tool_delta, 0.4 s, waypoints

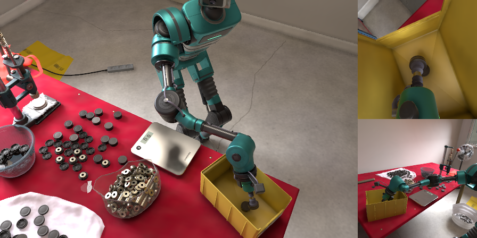R 226 875 405, 28 83 -48, -86 0 -50, 0. Camera 935, 0 76 65, 100 0 0

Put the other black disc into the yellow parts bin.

R492500536500492500500
